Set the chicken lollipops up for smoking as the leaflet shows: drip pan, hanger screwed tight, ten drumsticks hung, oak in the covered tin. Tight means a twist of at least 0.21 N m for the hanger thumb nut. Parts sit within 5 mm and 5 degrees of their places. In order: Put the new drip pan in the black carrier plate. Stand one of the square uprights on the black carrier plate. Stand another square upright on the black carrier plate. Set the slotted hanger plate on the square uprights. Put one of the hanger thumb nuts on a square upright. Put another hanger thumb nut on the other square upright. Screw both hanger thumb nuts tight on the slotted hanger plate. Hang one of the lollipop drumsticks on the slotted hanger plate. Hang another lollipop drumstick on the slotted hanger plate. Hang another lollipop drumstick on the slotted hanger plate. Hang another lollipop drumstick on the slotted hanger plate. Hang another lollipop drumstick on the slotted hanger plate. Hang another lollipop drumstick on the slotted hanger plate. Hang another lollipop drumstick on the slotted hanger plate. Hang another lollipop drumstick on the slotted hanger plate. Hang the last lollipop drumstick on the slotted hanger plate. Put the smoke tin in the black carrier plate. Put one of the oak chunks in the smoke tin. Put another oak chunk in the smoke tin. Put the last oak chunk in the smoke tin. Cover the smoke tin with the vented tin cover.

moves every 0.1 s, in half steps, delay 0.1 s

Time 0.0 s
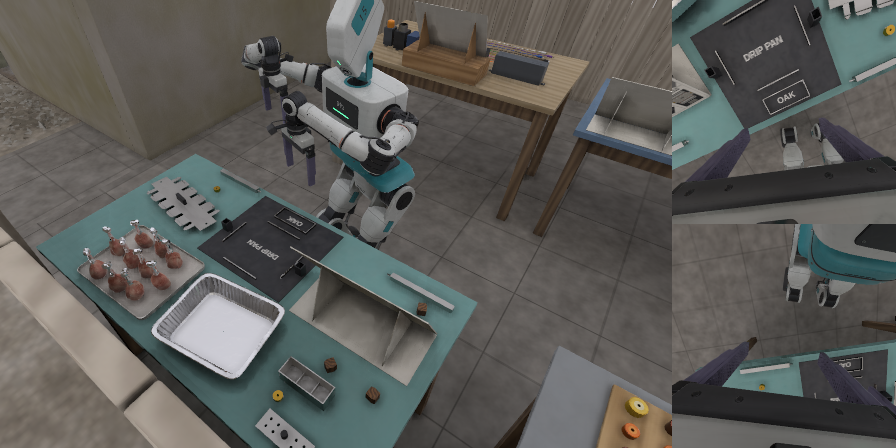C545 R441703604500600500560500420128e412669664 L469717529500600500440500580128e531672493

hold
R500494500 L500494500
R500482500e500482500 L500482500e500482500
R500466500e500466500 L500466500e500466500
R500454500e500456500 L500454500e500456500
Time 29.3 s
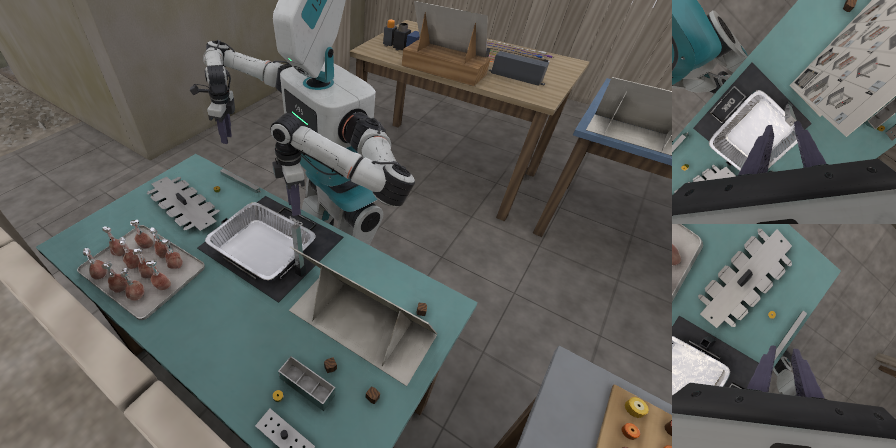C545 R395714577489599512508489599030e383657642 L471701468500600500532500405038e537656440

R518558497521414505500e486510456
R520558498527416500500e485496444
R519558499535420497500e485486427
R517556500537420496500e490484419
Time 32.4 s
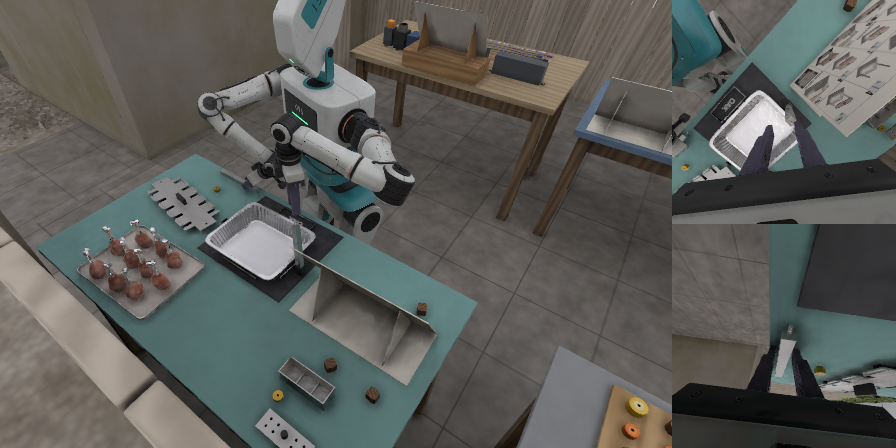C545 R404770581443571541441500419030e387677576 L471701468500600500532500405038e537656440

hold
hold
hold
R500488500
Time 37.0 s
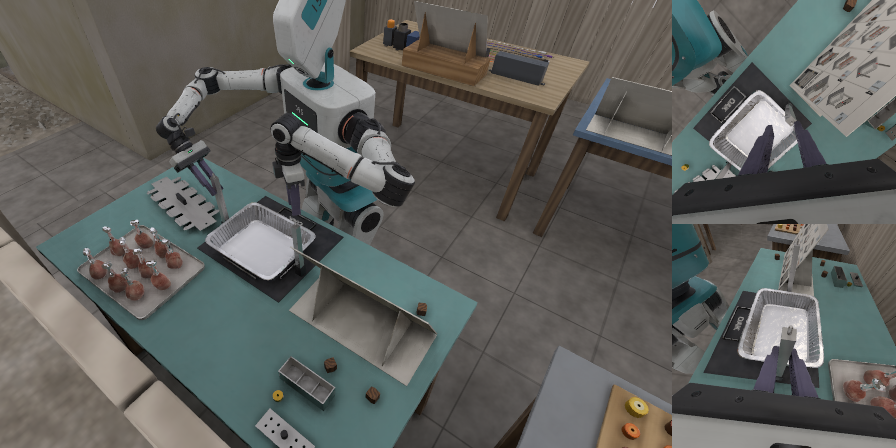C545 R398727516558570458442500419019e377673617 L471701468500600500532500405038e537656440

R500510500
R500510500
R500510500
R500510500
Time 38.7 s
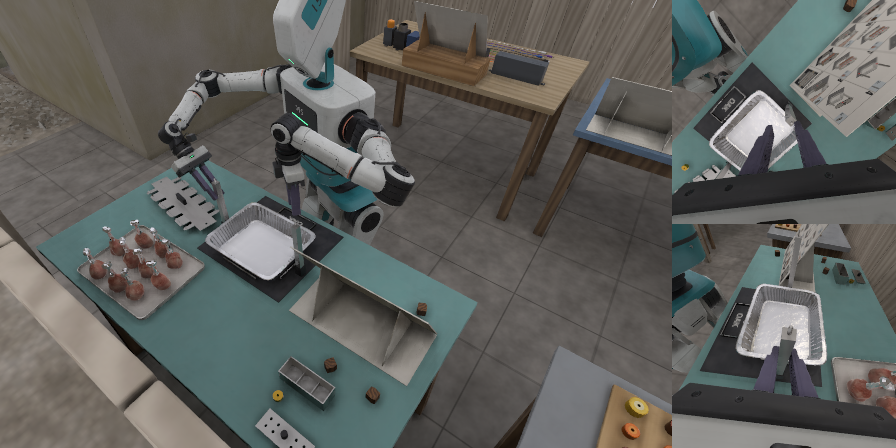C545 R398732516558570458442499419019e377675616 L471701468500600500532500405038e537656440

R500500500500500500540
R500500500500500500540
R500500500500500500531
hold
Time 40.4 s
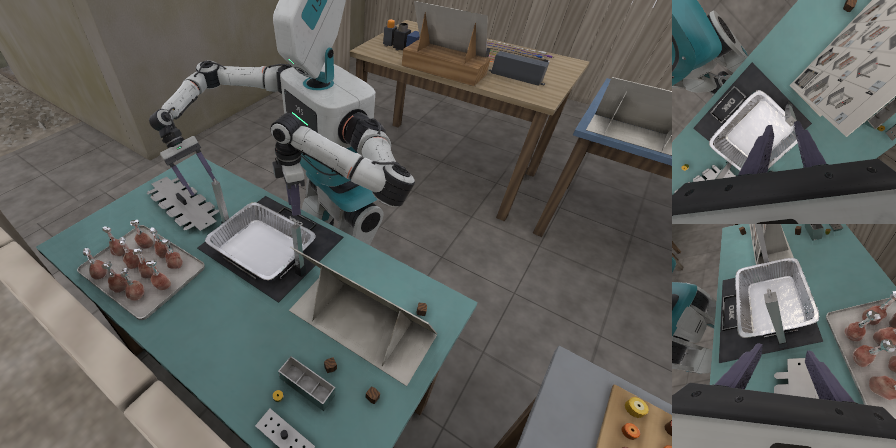C545 R380732528543582463418520447080e377668622 L471701468500600500532500405038e537656440

R427550549549568507500
R426548547541572510500
R424548548536576514500
R426546547533576519500
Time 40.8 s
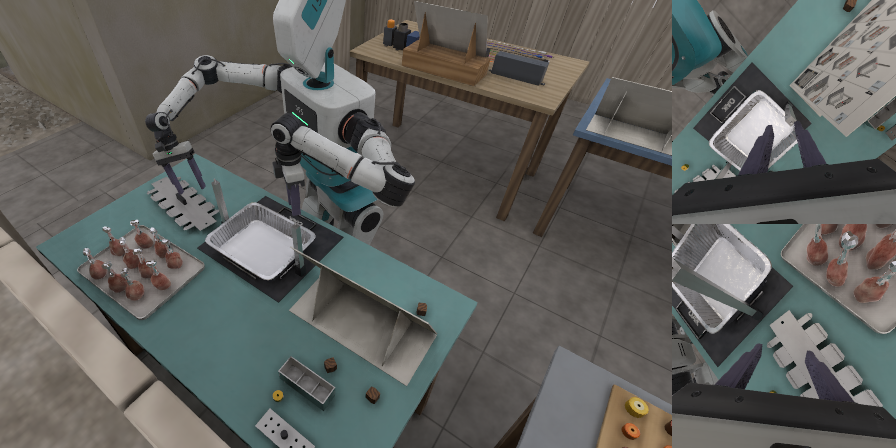C545 R363743538524595479404526504080e377662619 L471701468500600500532500405038e537656440

R428546548531576520500
R437538542529566517500e501488470
R454528532521550512500
R472516520513530508500
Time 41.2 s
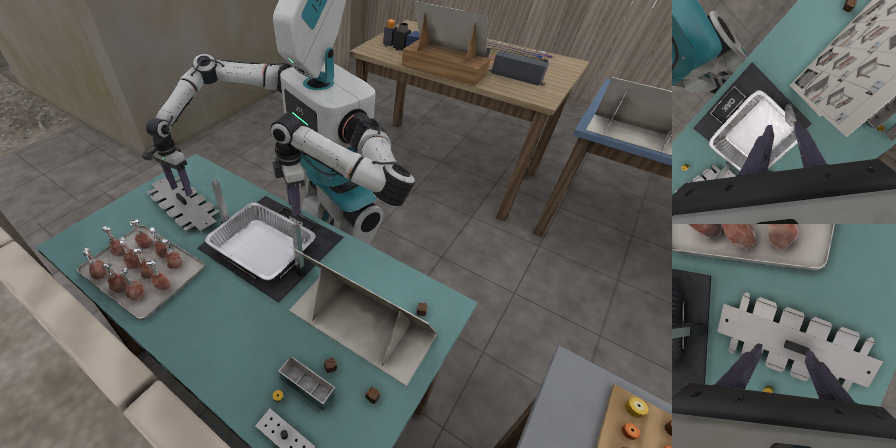C545 R348753549504600494420507559080e377660615 L471701468500600500532500405038e537656440

R487508509506514505500
hold
hold
hold
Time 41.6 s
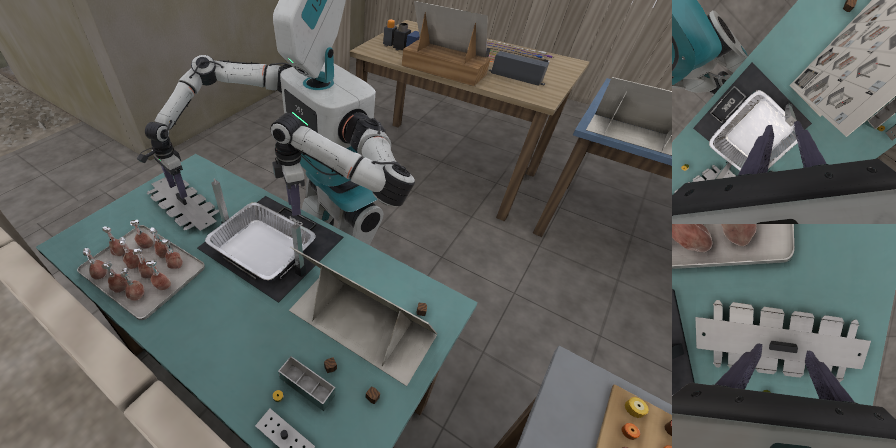C545 R344755551500600500429500571080e377660613 L471701468500600500532500405038e537656440

hold
R502516499499498498500
R500532500
R500542500
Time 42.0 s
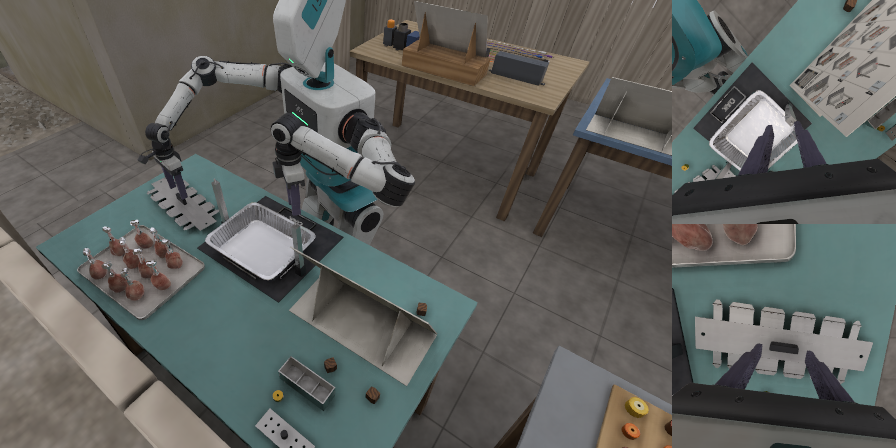C545 R344758551500600500428500570080e377661613 L471701468500600500532500405038e537656440

R500544500
R500540500
R500530500
R500516500
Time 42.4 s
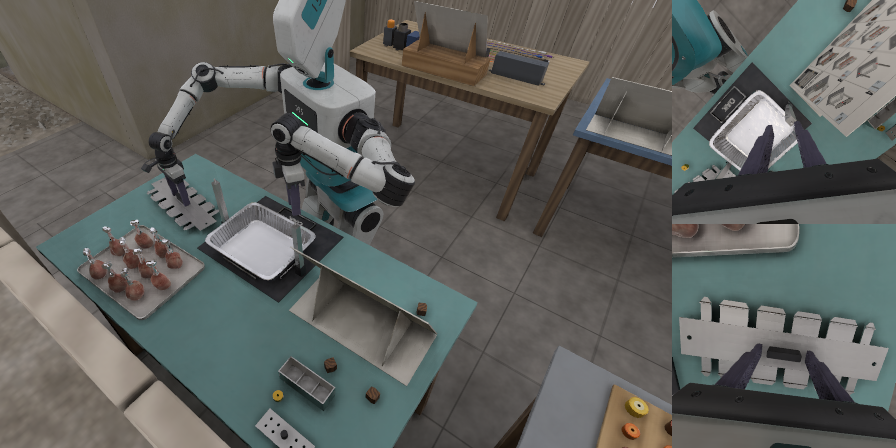C545 R344767551500600500428500570080e377666611 L471701468500600500532500405038e537656440

R500506500
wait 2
R500500500500500500460
R500500500500500500460
R500500500500500500460
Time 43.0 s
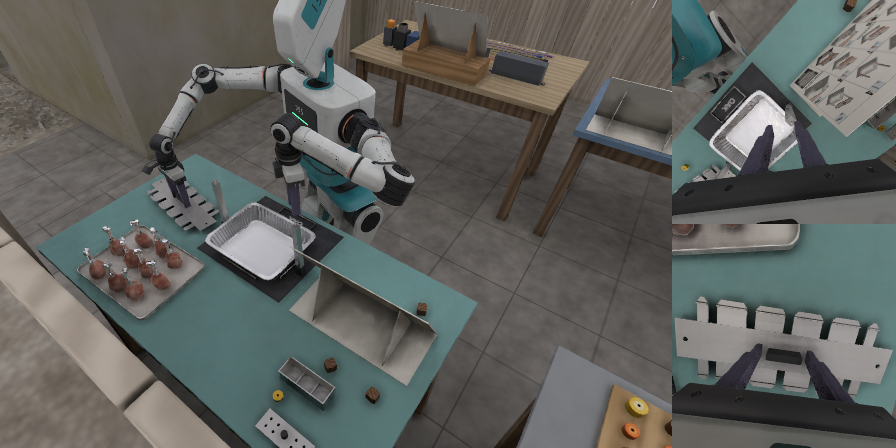C545 R344768551500600500428500570080e377667610 L471701468500600500532500405038e537656440

R500500500500500500460
R500500500500500500490
R500500500500500500490
R500496500500500500490
R502476499500498500500
R502446499500492500500
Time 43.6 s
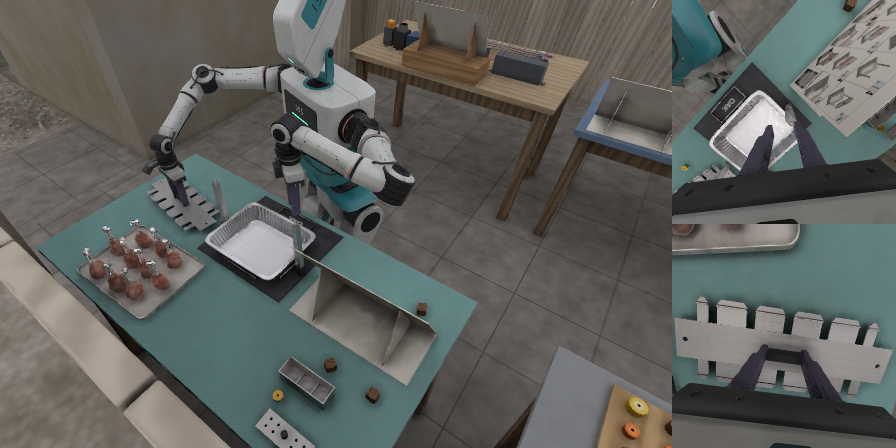C545 R344768551500600500428500570060e377666611 L470701468500600500532500405038e537656440

R505408497500476500500
R509380496500462500500
R511368492500454500500e510438518
R513366494500450500500e511438509
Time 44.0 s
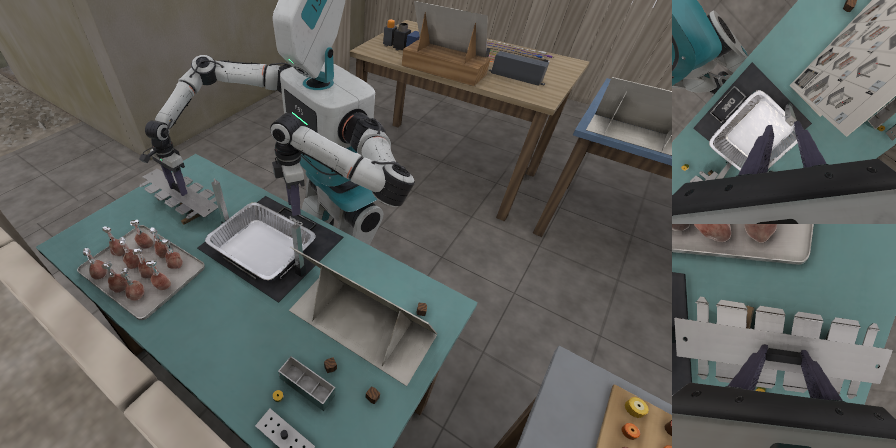C545 R346747551500600500415500553060e378655615 L471701468500600500532500405038e537656440

R514366492502446499500
R520366491500444500500
R535374483500438500500
R549386476500432500500
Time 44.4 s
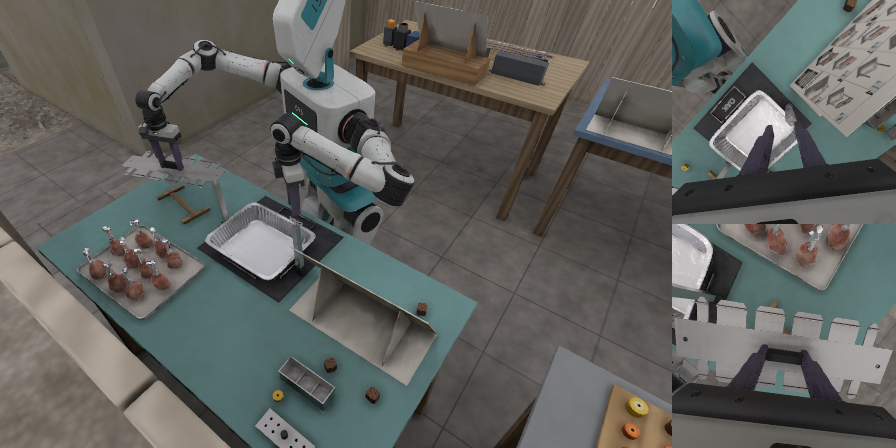C545 R349718549500600500401500513060e381644617 L470701468500600500532500405038e537656440

R565410467500428500500
R577436460500426500500e512468479
R587460456500426500500e510474473
R594474453502426499500e508484470
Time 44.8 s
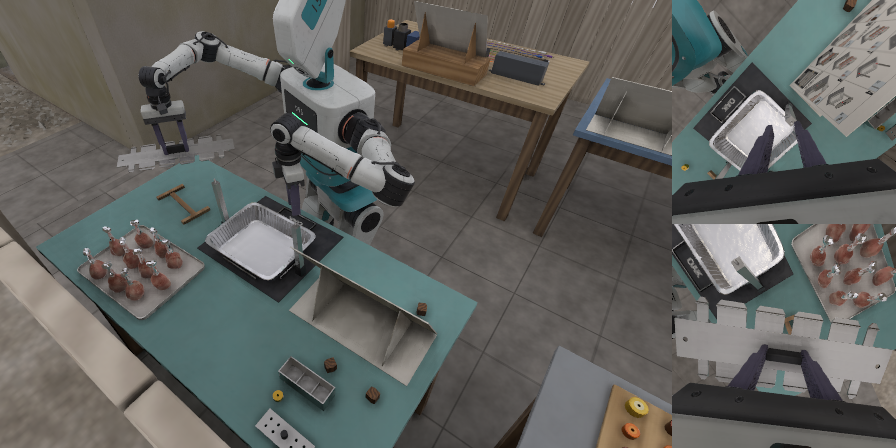C545 R362702542500600500407500464060e383639614 L471701468500600500532500405038e537656440

R599488450502426499500e507490461
R602496448500426500500e508492455
R605498448500426500500e509492450
R607498447500426500500e513492442
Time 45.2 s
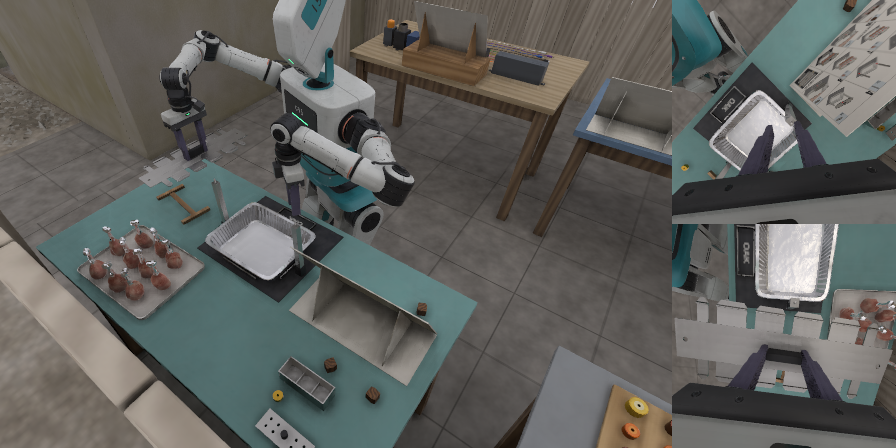C545 R386699530499600500448500414060e386635603 L471701468500600500532500405038e537656440

R607498447499426498500e516496435
R607498447500426497500e521498432
R604498446500426500500e526498426
R602498448500426500500e530500425
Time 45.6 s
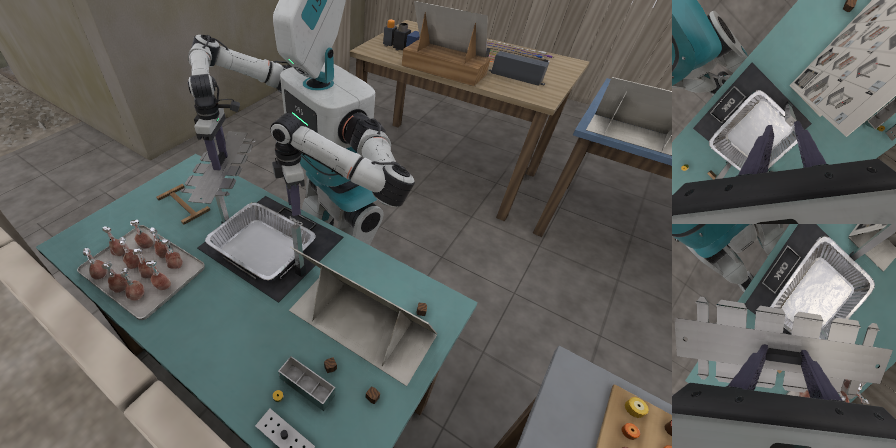C545 R410699518500600501504501400060e390635588 L471701468500600500532500405038e537656440

R602500450499426498500e534502427
R599504453499428498500
R593514454500430500500
R582524460500434500500
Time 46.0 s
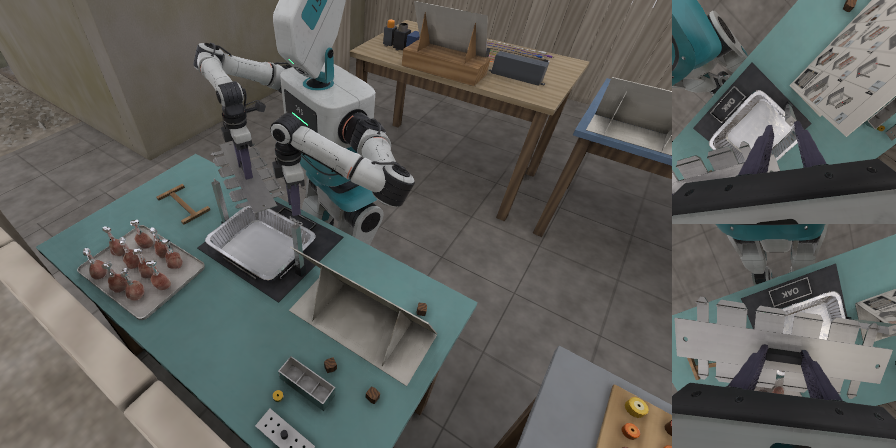C545 R432700507499600501557501418060e399636571 L471701468501600500531500405038e537656440

R559534473500446497500
R528534485499468498500
R509520496499486498500
R502504499
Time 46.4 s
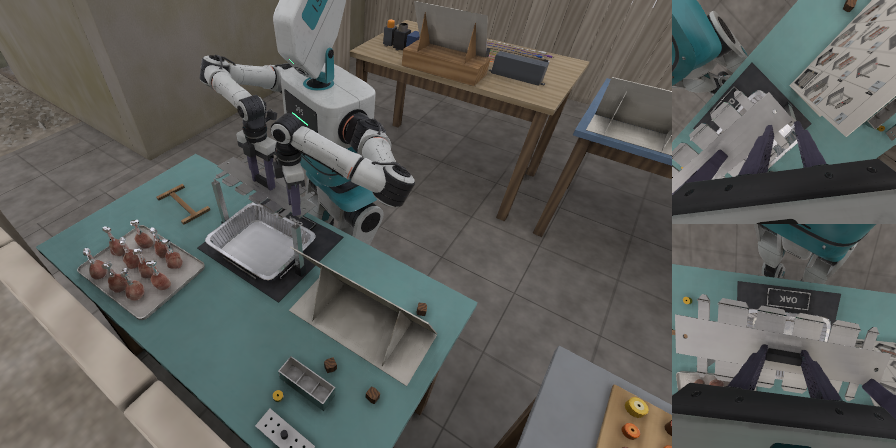C545 R443707502500600501581501441060e402641565 L471701468500600500532500405038e537656440

hold
hold
hold
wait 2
R488498486
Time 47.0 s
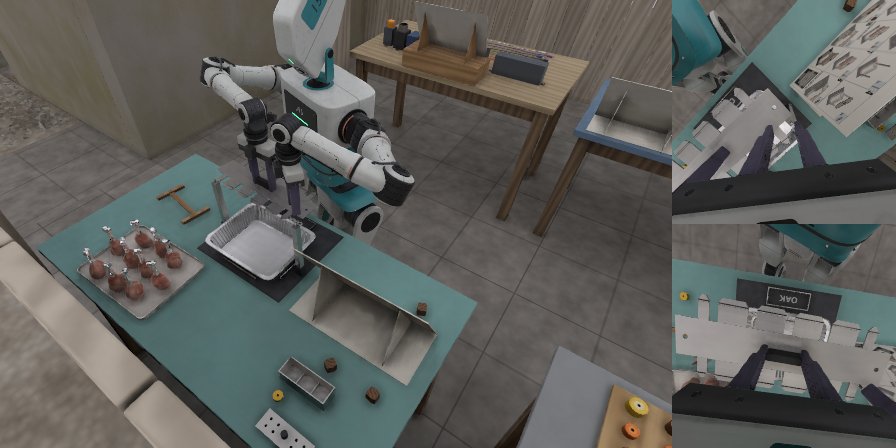C545 R443707502500600500582500442060e402641565 L471701468500600500532500405038e537656440

R477498470500498500500
R470500457500496500500
R468500454498496501500
R471502462
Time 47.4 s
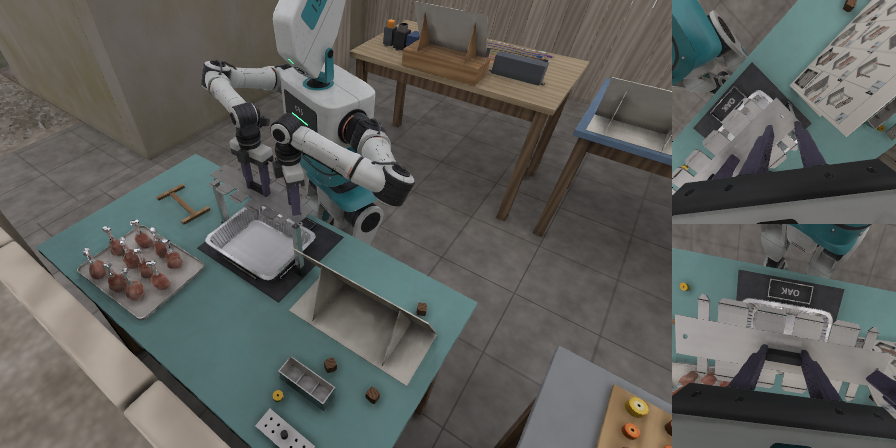C545 R438708495500600501583500444060e403643562 L471701468500600500532500405038e537656440

R482506474498498501500
R491504487
hold
hold
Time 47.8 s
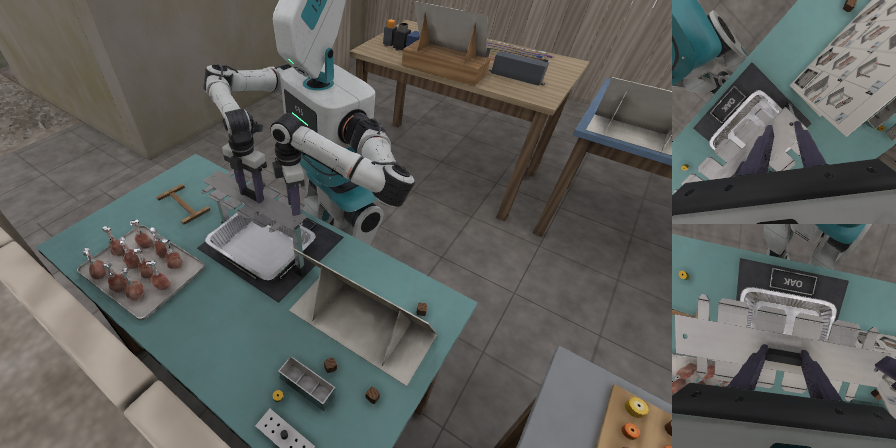C545 R434709490500600500584500445060e405645559 L471701468500600500532500405038e537656440

hold
hold
R500502500
R500506500
R500508500
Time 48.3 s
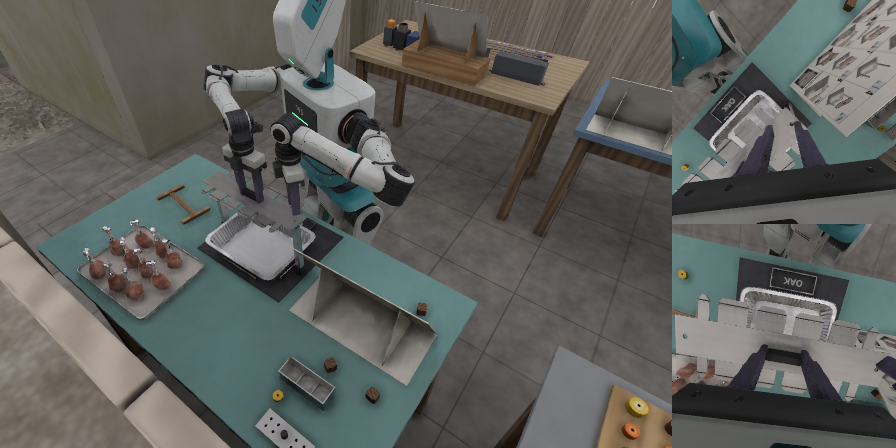C545 R434710490500600500584500445060e405645559 L471701468500600500532500405038e537656440

R500508500
R501510502
R501510502
R502508499
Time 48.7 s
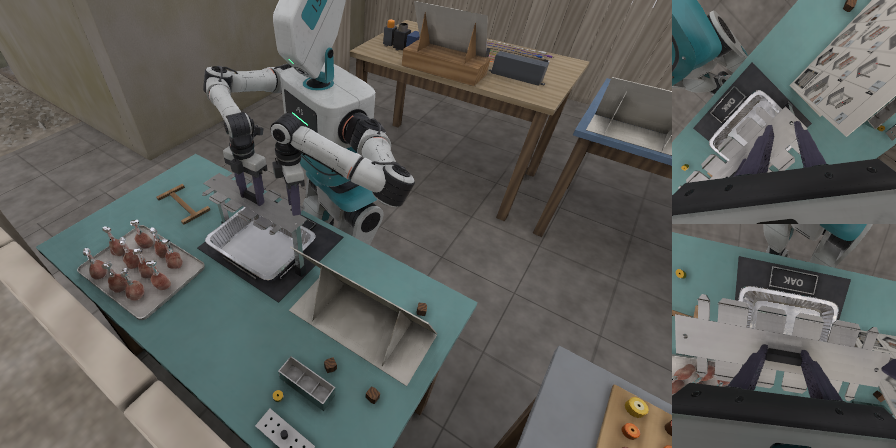C545 R434713490500600500584500445060e404647559 L471701468500600500532500405038e537656440

R502508499
R501508502
hold
hold
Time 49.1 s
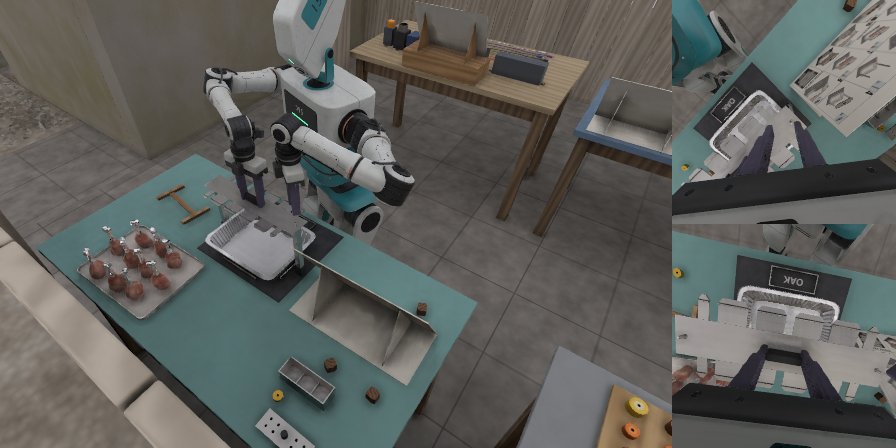C545 R434714490500600500584500445060e404648559 L471701468500600500532500405038e537656440

hold
R500498500
hold
hold
hold
R500500500500500500518
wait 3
R500498500
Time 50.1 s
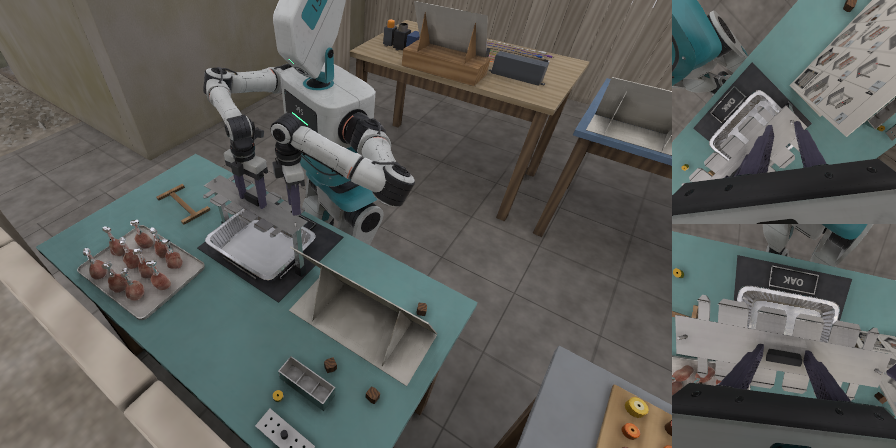C545 R434714490500600500584500445078e404648559 L471701468500600500532500405038e537656440

R500482500
R498464501
R491458511500506500500
R480462527500512500500
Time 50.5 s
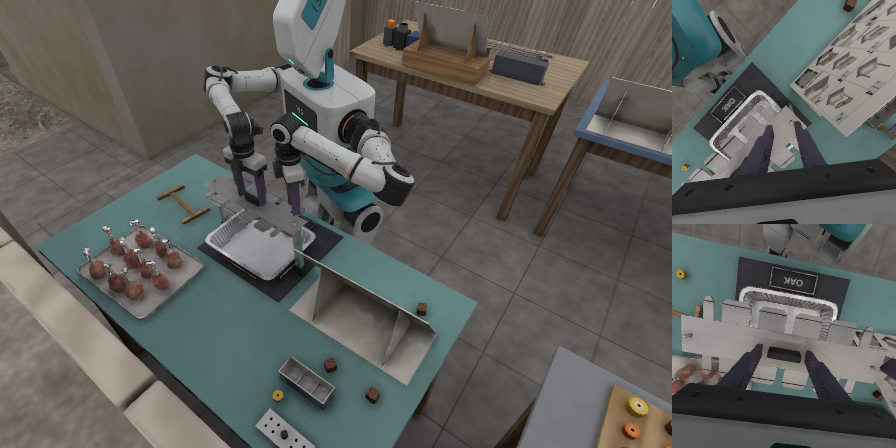C545 R434710490500600500584500445078e405646559 L471701468500600500532500405038e537656440

R462474551500522500500
R445490578500532500500
R433500593502538499500
R428502599502542499500e444492601
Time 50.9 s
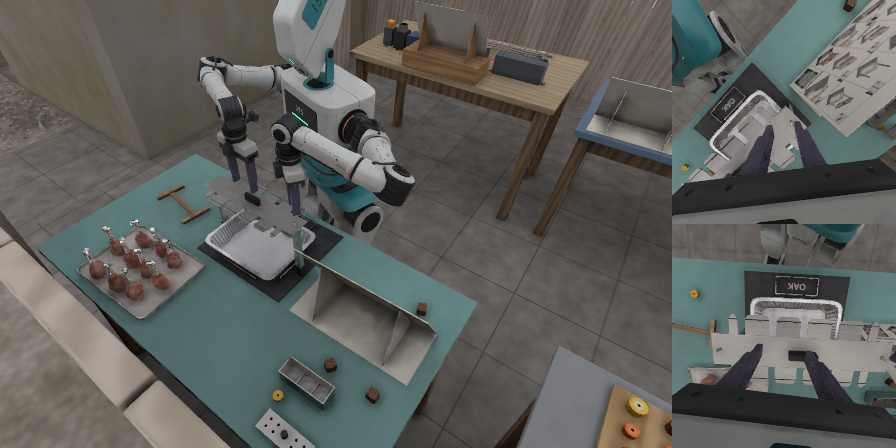C545 R426704501499600499573500432078e396642570 L471701468500600501532501405038e537656440

R426500601503544500500e451492608
R428500602503544500500e459498609
R426500603502544499500e467504613
R426500603502544499500e477508614
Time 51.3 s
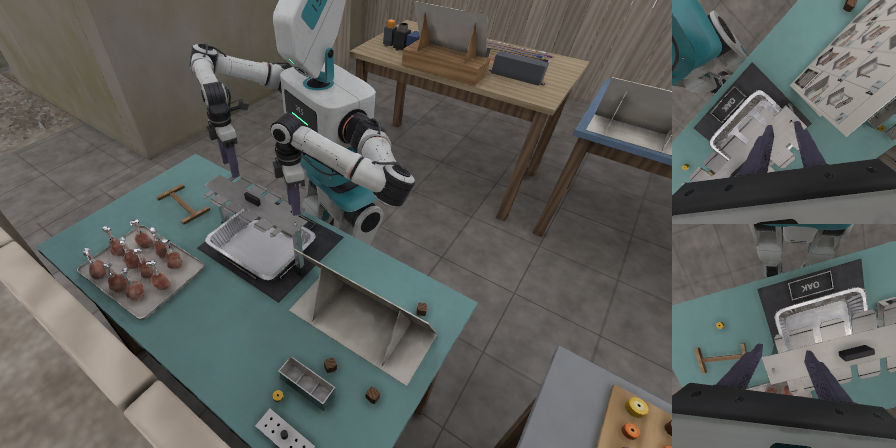C545 R410704523499600500548500412078e385641594 L471701468500600501532501405038e537656440

R426500603503544500500e486510612
R426502601503544500500e494516609
R428512599502546499500e501522606
R430526598502546499500
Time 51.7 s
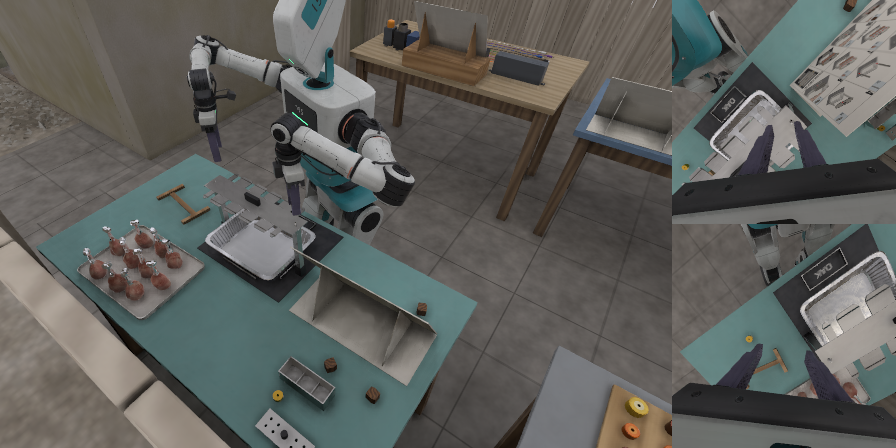C545 R394704545500600499516499401078e381644619 L471701468500600501532501405038e537656440

R436550589501546502500
R444574576503544500500
R457596557503540500500
R470610538501536502500
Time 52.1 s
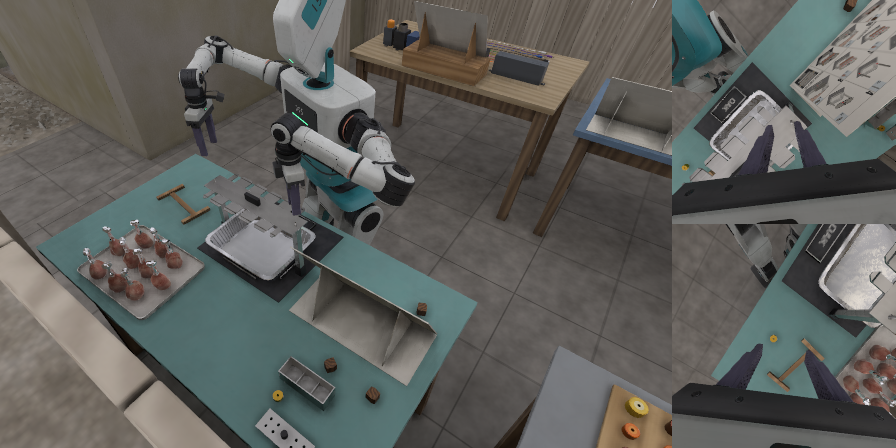C545 R380715565500600500481500402078e383653640 L471701468500600500532500405038e537656440

R484618523501530502500e501538519
R490622514500526500500e498530504
R492620510500526500500
R492612510498524501500
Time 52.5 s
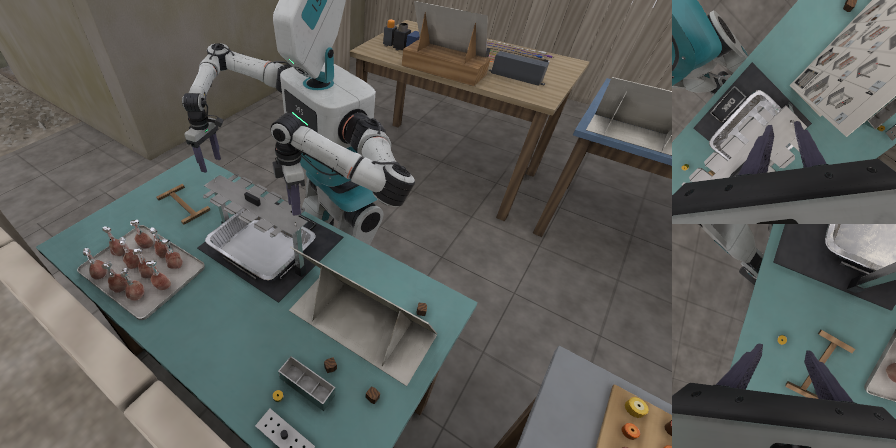C545 R375744571501600501455501411078e383664644 L471701468500600500532500405038e537656440

R493586507498518501500
R496558505498512501500
R498530501501506502500
R500510500501502502500
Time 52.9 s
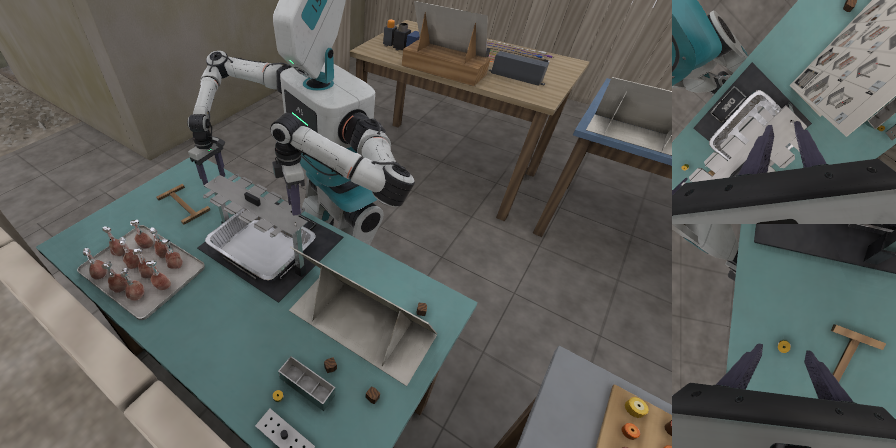C545 R374762573500600500444501417078e382669643 L471701468500600500532500405038e537656440

hold
hold
hold
hold
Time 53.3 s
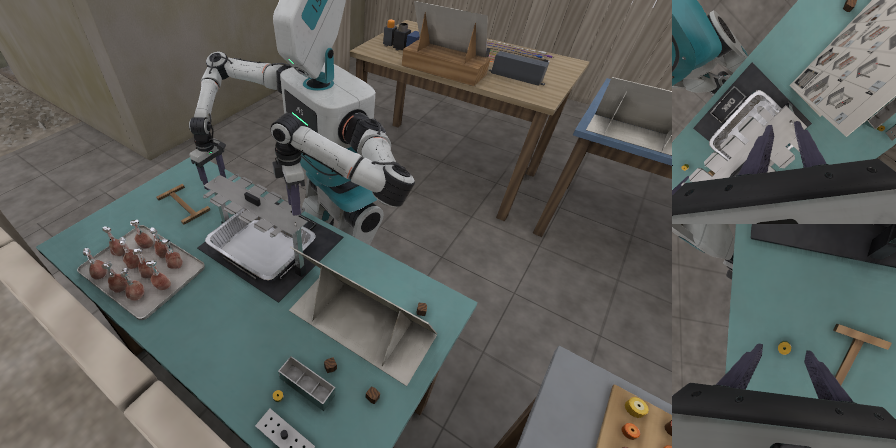C545 R374762573500600501444500417078e382669643 L471701468500600500532500405038e537656440

hold
R499520498500506500468
R499542498499510498500
R500548500
R498540501498502501500
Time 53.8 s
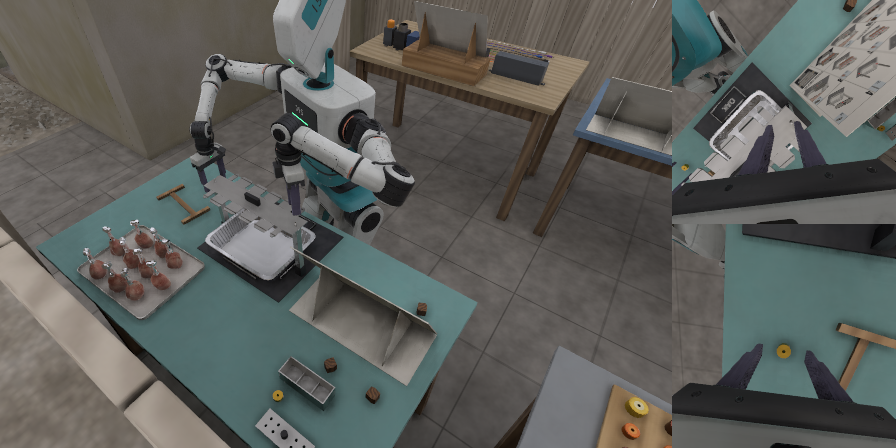C545 R374768573501600500441501420073e382670642 L471701468500600500532500405038e537656440

R500522500
hold
R500500500500500500500
hold
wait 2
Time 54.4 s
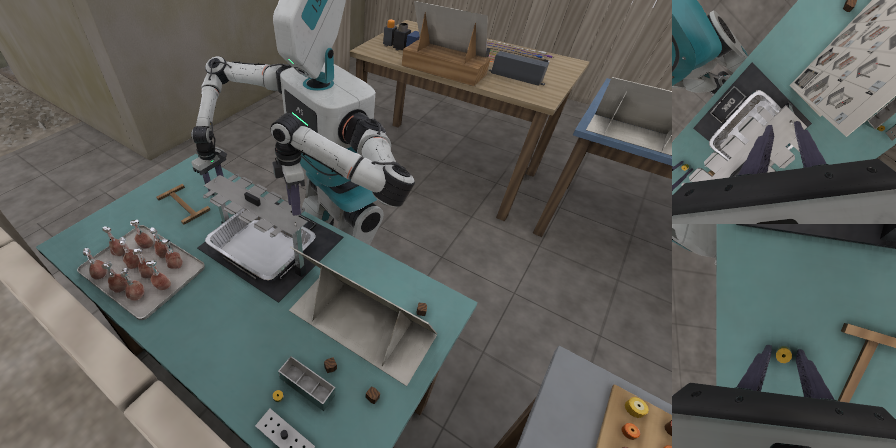C545 R374772573500600500440500420046e382673641 L471701468500600500532500405038e537656440

R500500500500500500460
R500500500500500500460
R500500500500500500460
R500500500500500500460
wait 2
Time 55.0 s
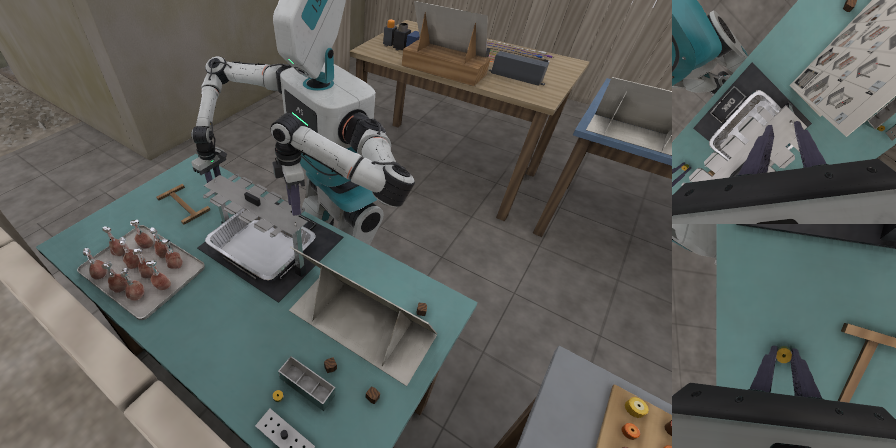C545 R374772573500600500440500420025e382673641 L471701468500600500532500405038e537656440

R500486500
R500464500500498500500
R500430497500492500500e504470512 Le500500500
R501396494500482500500e506458513
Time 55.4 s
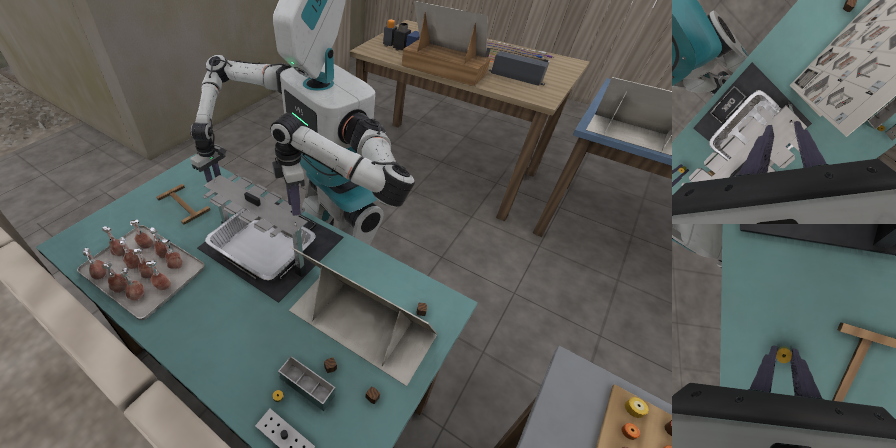C545 R374766573500600500441500419025e382671642 L471701468500600500532500405038e537656440

R503376493502472499500
R504370492502468499500
R505368489502466499500
R507366485502464499500
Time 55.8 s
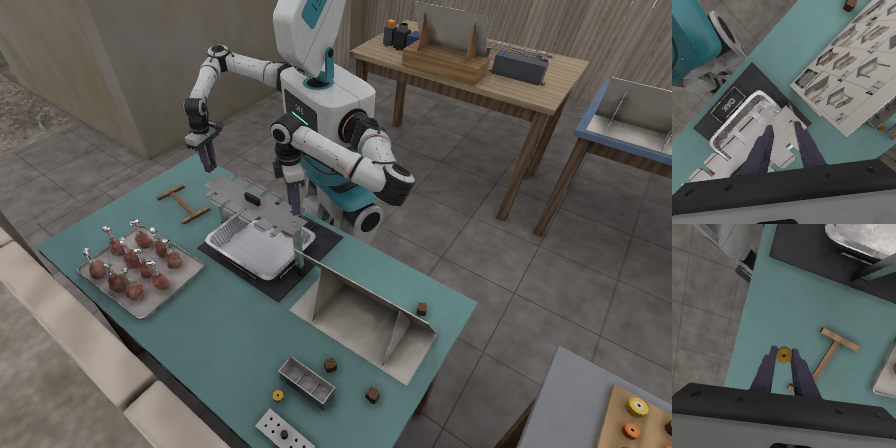C545 R375739571500600499460499409025e384662645 L471701468500600500532500405038e537656440

R511372468502458499500e497450471
R519384443500452500500e491444445
R529408416500446500500e485448413
R539438395502442499500e484458394
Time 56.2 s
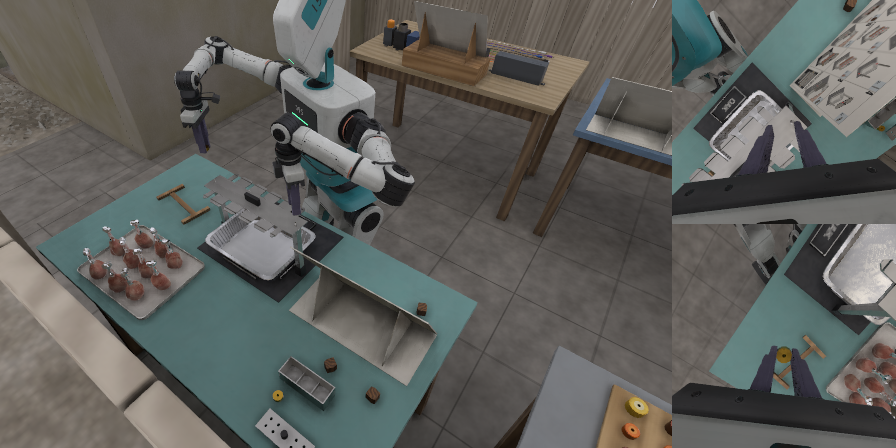C545 R378712562500600499492499400025e383652639 L471701468500600500532500405038e537656440

R542466382500442500500e489468380
R544486374498442501500
R544496374498444501500
R543500377497448500500
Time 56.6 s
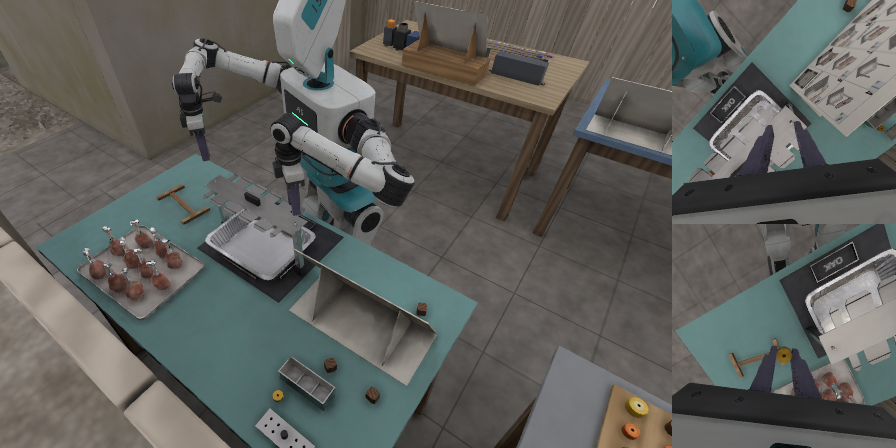C545 R387706536500600501536501407025e381645613 L471701468500600500532500405038e537656440

R536502391497456500500
R525502421498468501500
R514500454498480501500
R505502482
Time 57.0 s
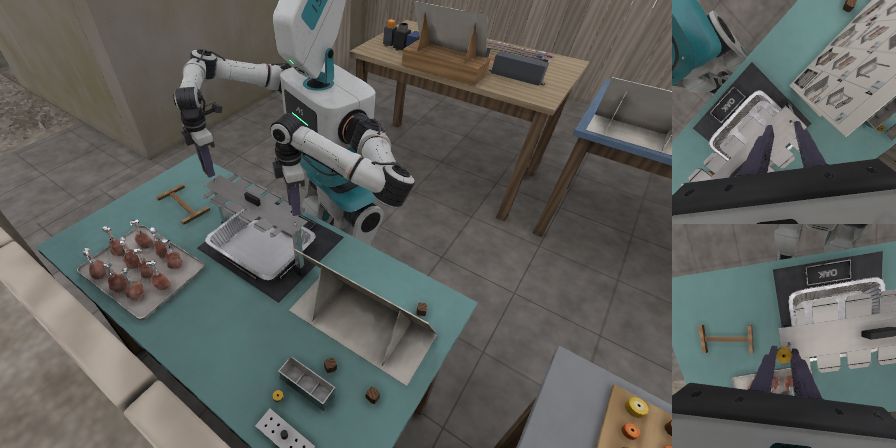C545 R395706515500600501562501422025e385645590 L471701468500600500532500405038e537656440

hold
hold
hold
hold
hold
